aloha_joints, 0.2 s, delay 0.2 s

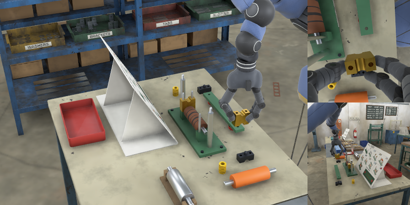R joints 131 23 -113 127 -64 26 34, 565 -20 132, 1 -1 -100, -93 37 -1, 38, tips 0 -32 176, 15 36 179, -15 22 176. Torso joints 517. Base. Camera 1438 1013 1034, -39 -75 -54, -87 48 -3
[2.279, 0.396, -1.966, 2.209, -1.115, 0.451, 0.599, 0.25, 0.000, -0.032, 0.176, 0.015, 0.036, 0.179, -0.015, 0.022, 0.176, 0.517, 0.000, 0.000, 0.000]

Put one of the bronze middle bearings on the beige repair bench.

[2.173, 0.357, -2.004, 2.248, -1.072, 0.305, 0.657, 0.15, 0.000, -0.020, 0.172, 0.015, 0.021, 0.175, -0.015, 0.021, 0.175, 0.518, 0.000, 0.000, 0.000]
